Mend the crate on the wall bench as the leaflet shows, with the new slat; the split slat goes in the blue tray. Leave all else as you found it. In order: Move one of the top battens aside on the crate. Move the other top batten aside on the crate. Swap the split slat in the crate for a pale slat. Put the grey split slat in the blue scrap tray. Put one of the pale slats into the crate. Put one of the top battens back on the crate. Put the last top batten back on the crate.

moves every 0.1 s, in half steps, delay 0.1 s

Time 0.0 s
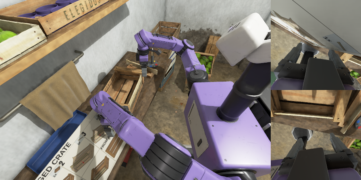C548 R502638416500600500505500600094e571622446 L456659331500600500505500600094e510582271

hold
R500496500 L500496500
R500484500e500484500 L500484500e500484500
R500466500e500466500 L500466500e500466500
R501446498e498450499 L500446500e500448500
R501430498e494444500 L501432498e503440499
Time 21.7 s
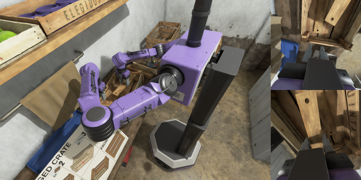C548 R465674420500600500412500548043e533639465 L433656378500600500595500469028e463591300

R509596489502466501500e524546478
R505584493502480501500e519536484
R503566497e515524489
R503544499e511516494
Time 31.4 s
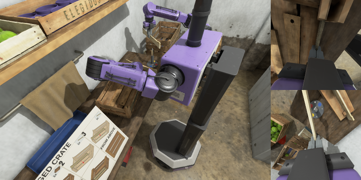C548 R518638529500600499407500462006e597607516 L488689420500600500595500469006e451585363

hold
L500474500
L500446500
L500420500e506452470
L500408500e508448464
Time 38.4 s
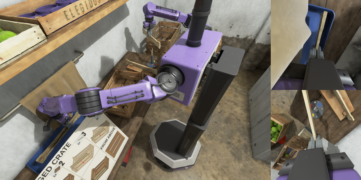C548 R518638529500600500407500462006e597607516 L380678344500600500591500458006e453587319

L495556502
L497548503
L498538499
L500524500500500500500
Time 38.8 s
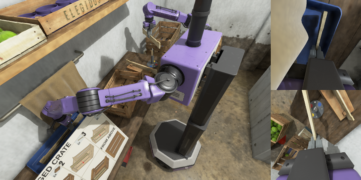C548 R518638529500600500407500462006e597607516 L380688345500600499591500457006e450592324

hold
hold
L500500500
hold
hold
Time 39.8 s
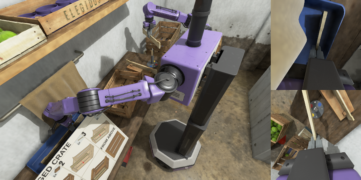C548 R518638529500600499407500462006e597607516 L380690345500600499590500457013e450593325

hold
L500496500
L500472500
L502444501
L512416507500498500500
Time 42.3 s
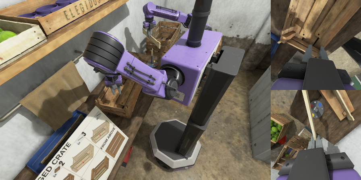C548 R518638529500600500407500462006e597607516 L458657390499600499599501510028e475546331

L577500623502466496500
L570502629503466497500e519498622
L567502632503466497500e523506618
L567502632503466499500e528510615
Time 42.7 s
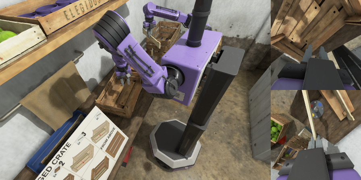C548 R518638529500600500407500462006e597607516 L470657409499600499596501529028e479542352

L565502631503466499500
L562506634503464499500
L556512636503464499500
L549518637501466498500
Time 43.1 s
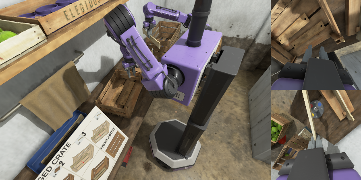C548 R518638529500600500407500462006e597607516 L480657430499600499588501547028e484544370

L540524638501466498500
L533528639503466499500e521570600
L526534641503466499500e501588591
L520538640504468500500e485606584
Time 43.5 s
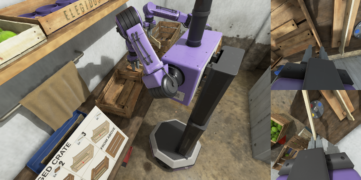C548 R518638529500600500407500462006e597607516 L486661452500600498578501563028e490552388

L514542638503468499500e481622579
L510538621502472501500e486620566
L510532602502476501500e493612553
L507522568504484502500e499576534
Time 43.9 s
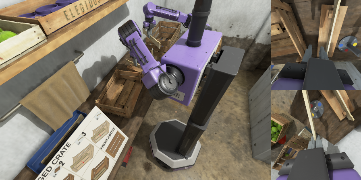C548 R518638529500600500407500462006e597607516 L488667473500600499566501576028e487570401

hold
hold
hold
hold
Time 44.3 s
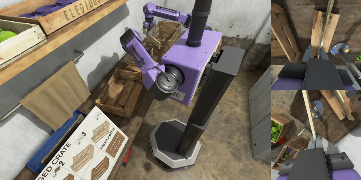C548 R518638529500600499407500462006e597607516 L489669482500600499560501580028e487579406

hold
Le490508498
Le472524495
Le457538489
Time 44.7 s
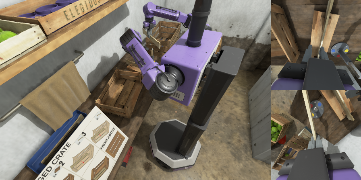C548 R518638529500600499407500462006e597607516 L489669482500600500560500580028e486580405

L500500500e449554488
Le450562486
Le454568485
Le460574486
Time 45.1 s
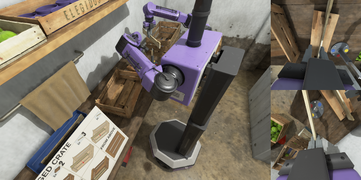C548 R518638529500600499407500462006e597607516 L489669482500600500560500580028e478589403

Le467580486
L504508510500496500500e490570498
L513520527500492500500e521556517
L518540535500492500500e542550530
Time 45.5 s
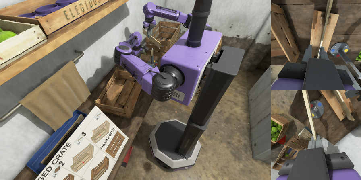C548 R518638529500600500407500462006e597607516 L489670483500600500559500580028e475600402

L517558533
L511570522
L505574509
L502558501
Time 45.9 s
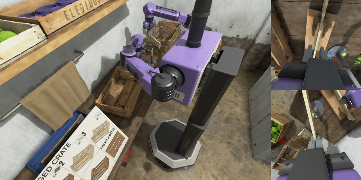C548 R518638529500600500407500462006e597608516 L491677487500600499557500582028e480606406

L500534500
L502514501
L502504501500500500472
hold
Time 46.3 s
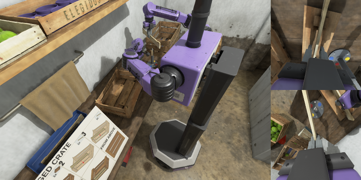C548 R518638529500600500407500462006e597608517 L492685488500600500557500582028e482610407

hold
hold
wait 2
L500478500
L499454497
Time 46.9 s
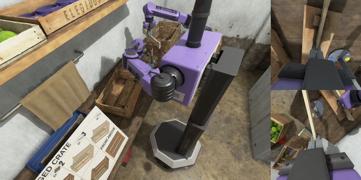C548 R518638529500600499407500462006e597608516 L492685488500600500557500582006e483610407

L498426488502506501500e468458483
L498410473500512500500e455448473
L496406451500524500500e437444454
L496410431500536500500e427446442
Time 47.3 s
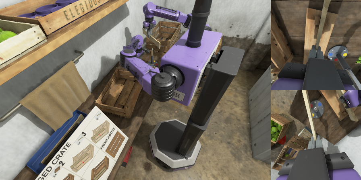C548 R518638529500600499407500462006e597607516 L492676487500600501559500581006e479604405

L495418418500544500500
L495424412500548500500
L494432404500548500500
L495438403500548500500e439468418
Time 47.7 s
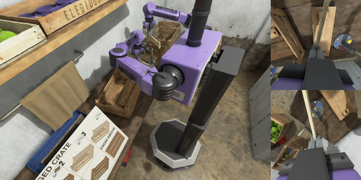C548 R518638529500600499407500462006e597607516 L491662475499600502575499566006e467596394

L492448395500548500500e441478413
L489460390498548499500e445486408
L486474382498548499500e446494400
L486488377500548500500e450506395
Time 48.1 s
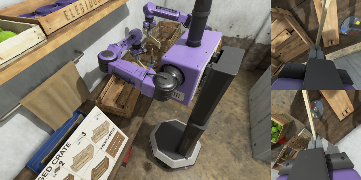C548 R518638529500600499407500462006e597607516 L490652457500600503591499541006e455591376

L486496377500548500500e456510391
L487500380500548500500e465514392
L486500386499548502500e472518395
L487498391499548502500
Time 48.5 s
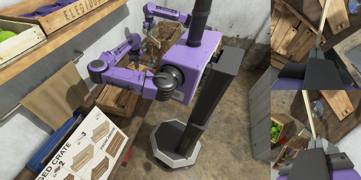C548 R518638529500600499407500462006e597607516 L488651437501600504599499516006e449593358

L489498396499548502500
L489498400500548500500
L490498405500546500500e499520402
L491504412500544500500
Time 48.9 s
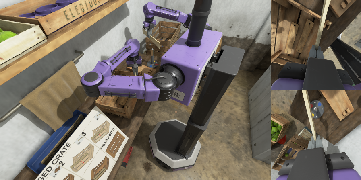C548 R518638529500600499407500462006e597607516 L486651423501600505600500492006e447595346

L493518432499534502500
L496532453497524501500
L497530475
hold
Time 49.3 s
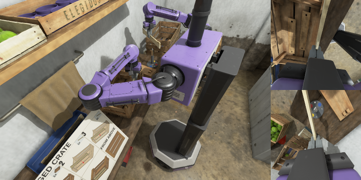C548 R518638529500600500407500462006e597607516 L485654410501600504596500471006e448599332

L499506497500502500500
hold
hold
hold
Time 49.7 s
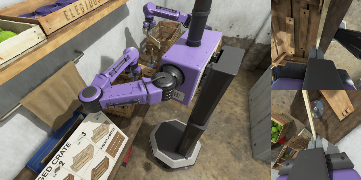C548 R518638529500600499407500462006e597607516 L485655410501600504595500470006e448600332

Le501492503
Le502470501
Le504448502
Le506432500
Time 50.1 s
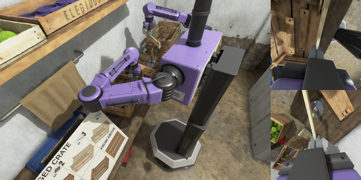C548 R518638529500600499407500462006e597607516 L485655410501600504595500470006e448599332

Le510426502
Le513426505
Le517426507
Le518426508
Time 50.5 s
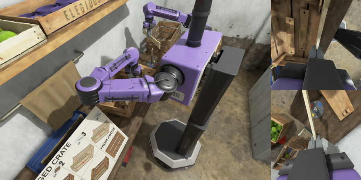C548 R518638529500600500407500462006e597607516 L485655410501600504595500470006e449588332

hold
Le511466505
hold
hold
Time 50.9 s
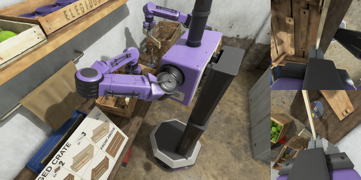C548 R518638529500600499407500462006e597607516 L485655410502600504595500470006e452578333

hold
hold
L500512500
L500524500
L500532500
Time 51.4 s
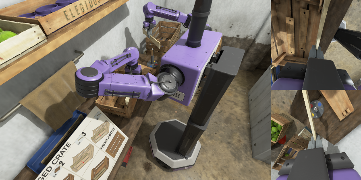C548 R518638529500600500407500462006e597607516 L485655410501600504595500470006e452577333

L500534500
L500532500
L498528499
L499520497
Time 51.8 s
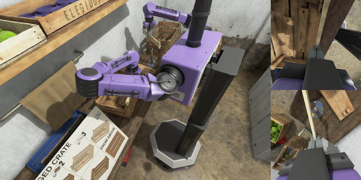C548 R518638529500600499407500462006e597607516 L485661410501600504595500470006e451579335

L498510495
L498508495497500501500
L499508497495500502500
L500510500492500503500
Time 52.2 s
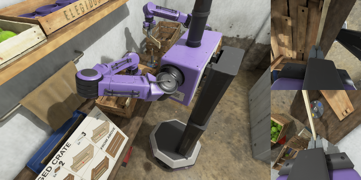C548 R518638529500600499407500462006e597607516 L485664409501600504595500470006e450580336

L500510500
L502508501495500502500
L502504501
hold
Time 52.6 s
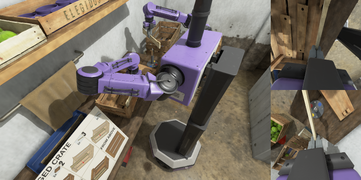C548 R518638529500600499407500462006e597607516 L485665409500600500595500470006e450580339

hold
hold
L501518503501500498500e494518504
L501540503e491528511
L501564503e487540516
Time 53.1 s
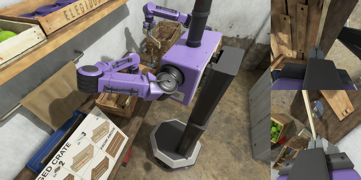C548 R518638529500600499407500462006e597607516 L485666409500600500595500469006e450580340

L500578500e489542521
L500582500e490546524
L502580501e491542527
L502564501e493534521
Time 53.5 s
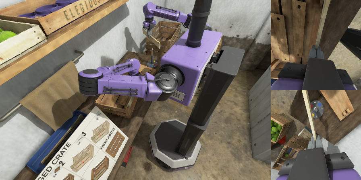C548 R518638529500600500407500462006e597607516 L485679410501600500595499470006e448589344

L502550501e495530513
L500536500e497520512
L500528500e498518506
L500518500
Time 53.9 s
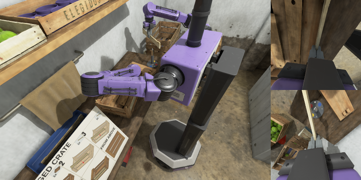C548 R518638529500600500407500462006e597607516 L485687410501600500595499470006e447592346

hold
hold
hold
L500500500500500500522
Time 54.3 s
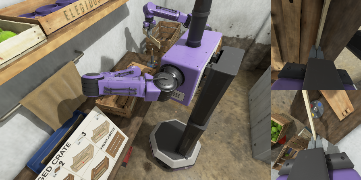C548 R518638529500600500407500462006e597607516 L485689410501600500595499469006e447594346

hold
hold
hold
L501496498
L501472498
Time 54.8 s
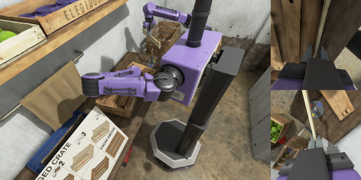C548 R518638529500600499407500462006e597607516 L485689410501600500595499469028e447594347

L498444499
L484420498
L466414494e508460449
L430430491
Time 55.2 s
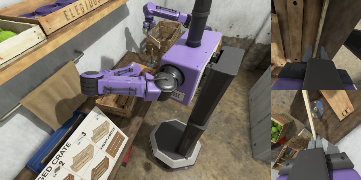C548 R518638529500600499407500462006e597607516 L484682410501600500595500469028e448589344

L400454485500500500536
L377476484
L367486482e508516438
L364490483
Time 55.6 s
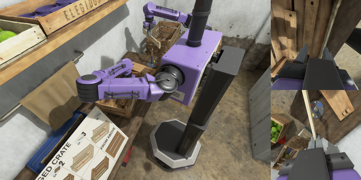C548 R518638529500600499407500462006e597607516 L471673408501600501595500469065e449586333

L368494480499502502500
L382498482
L402502485
L438502492
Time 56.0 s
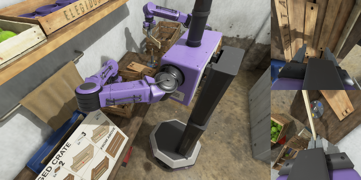C548 R518638529500600499407500462006e597607516 L448672404501600500595500469064e450589325

hold
L490500498
hold
hold
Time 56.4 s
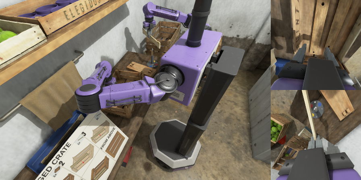C548 R518638529500600499407500462006e597607516 L442672404500600500595500469064e451589324

hold
L506516518
L512532533
L516560545500498500500e484520559
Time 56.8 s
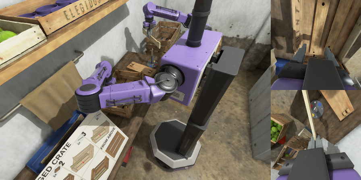C548 R518638529500600500407500462006e597607516 L442674405500600500595500469064e450590327

L516578545e485530563
L511586535e488536551
L507582520e491536537
L503568508e495530524
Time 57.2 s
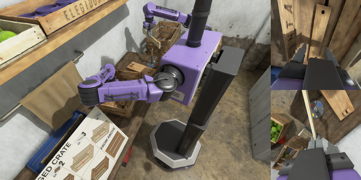C548 R518638529500600500407500462006e597607516 L444685411500600500595500469064e448593335

L502552501e496526514
hold
L501514498
L500504500
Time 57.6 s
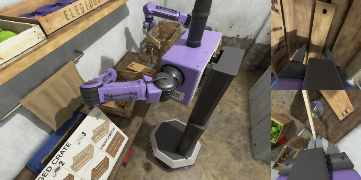C548 R518638529500600500407500462006e597607516 L445693412500600500595500469064e447598338

L500502500500500500460
L500500500500500500460
L500500500500500500460
L500500500500500500490
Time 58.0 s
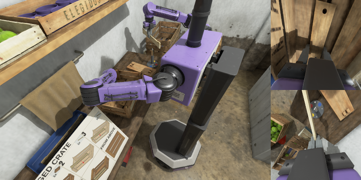C548 R518638529500600499407500462006e597607516 L445693412500600500595500469043e447598338

L500500500500500500490
L500500500500500500490
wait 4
R490502468500506500500 L500470500
R480506433500510500500 L501438498
R471510397500516500500 L498400495500490500500e507456466
R467512376500520500500e471504501 L497384486500480500500
R464514366498522499500 L493388480500468500500
